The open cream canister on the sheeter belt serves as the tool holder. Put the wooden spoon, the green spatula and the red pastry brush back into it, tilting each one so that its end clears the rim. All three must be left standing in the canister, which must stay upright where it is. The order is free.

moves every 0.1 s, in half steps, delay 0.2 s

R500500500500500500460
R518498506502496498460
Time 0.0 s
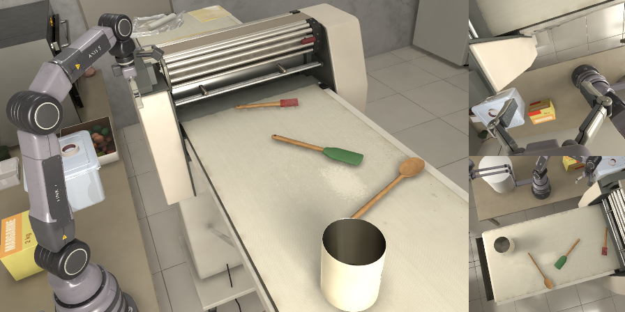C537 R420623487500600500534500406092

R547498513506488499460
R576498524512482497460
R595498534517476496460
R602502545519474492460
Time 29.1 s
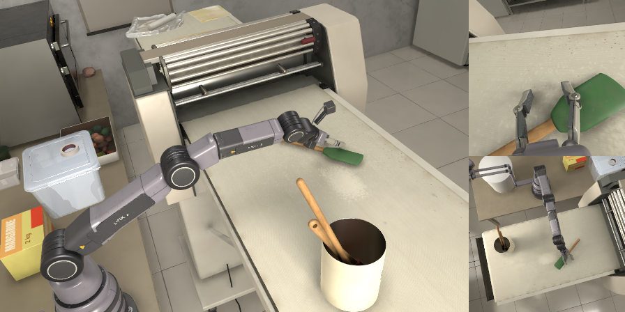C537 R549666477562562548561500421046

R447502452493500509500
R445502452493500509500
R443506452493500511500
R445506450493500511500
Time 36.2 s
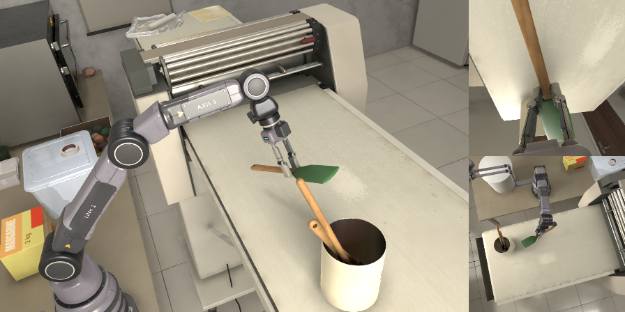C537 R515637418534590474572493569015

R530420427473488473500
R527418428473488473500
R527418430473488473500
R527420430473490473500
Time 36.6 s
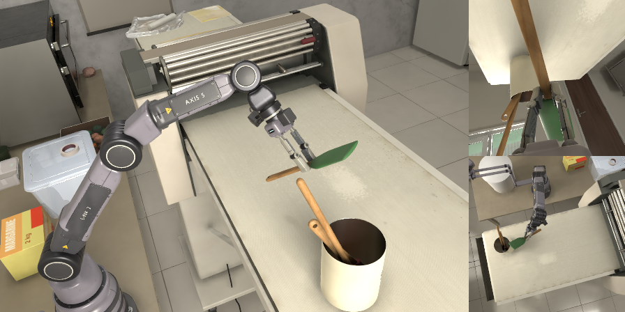C537 R521621402552575461565495576015

R529424431473490473500
R531432429473490473500
R533438429472490475500
R535452435474490477500
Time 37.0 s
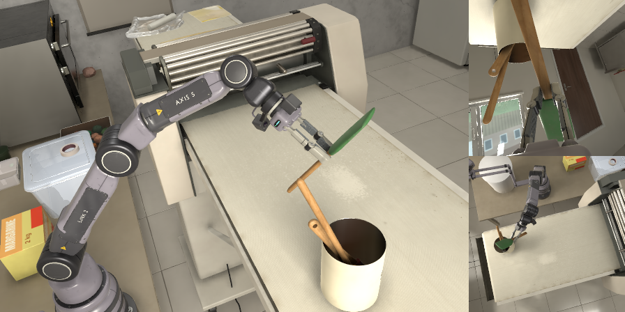C537 R527604388568555452558499582015

R534464443476492479500
R531480455482494484500
R526492466487494489500
R514498481493496493500
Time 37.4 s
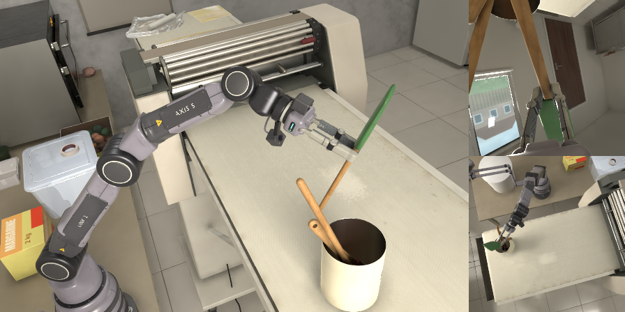C537 R533595374578535449553506585015

R505500492
hold
hold
R510522499498500500500
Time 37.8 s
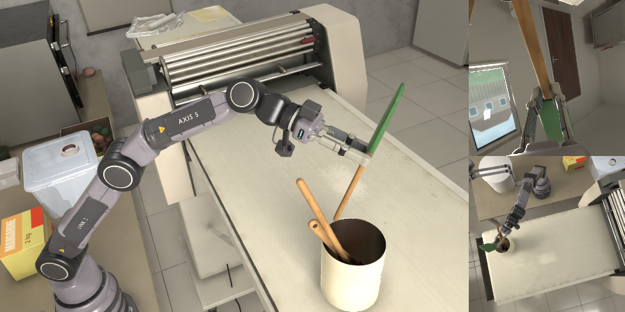C537 R536594371581529449551508586015

R519546496
R518570498
R510584503
R507590507
R506584505
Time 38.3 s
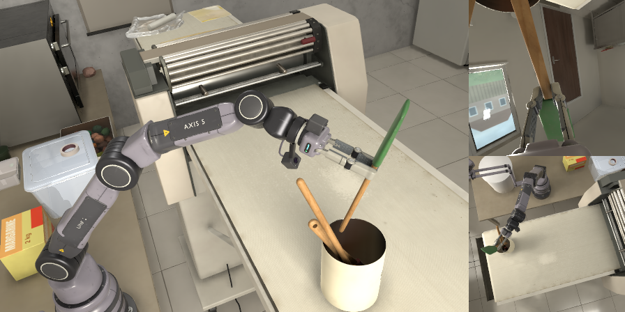C537 R539603370581529449551509586015

R506576503500500500500
R504566504
R504556504
R504544502
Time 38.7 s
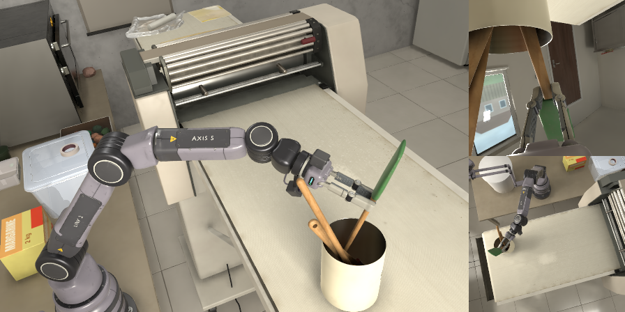C537 R540621371581529449551509586015

R502534500
R502524500
R500514500
hold
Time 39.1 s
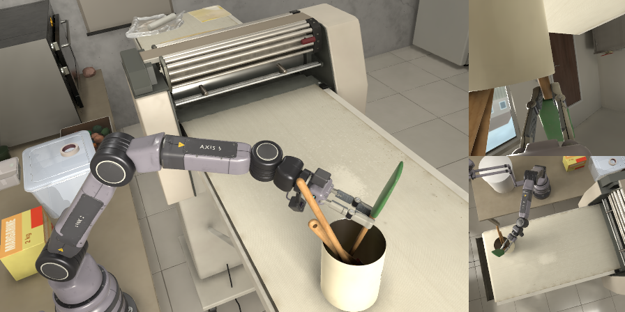C537 R541631372581529449551509586015

hold
hold
R500500500500500498513
hold
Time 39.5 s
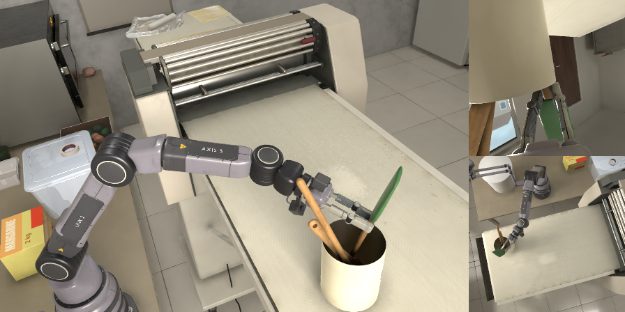C537 R541633372581529449551509586015

hold
hold
hold
hold
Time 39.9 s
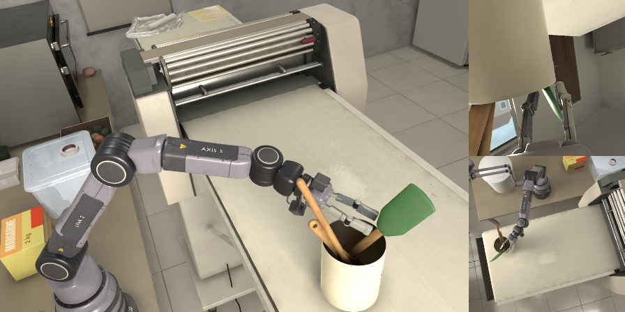C537 R541633372581528449551508586028

hold
hold
R498498504
R484490516
